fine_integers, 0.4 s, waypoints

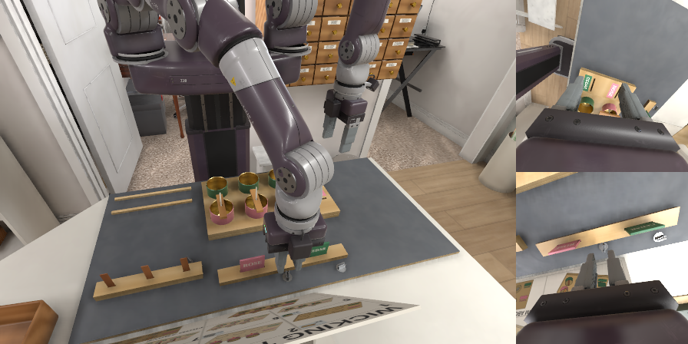R 532 54 69, -1 0 -100, 6 100 0, 23. L 270 270 154, 0 -1 -100, 99 15 -1, 64. Base. Camera 796 -77 513, -76 20 -62, 24 97 1
53213,5443,6922,-913,-31330,37,2282,26991,26970,15422,20431,23860,-124,6448,0,0,0

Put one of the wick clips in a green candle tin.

53616,5830,2809,-960,-31436,6,2282,26969,26975,15418,20429,23859,-135,6448,11,6,-2
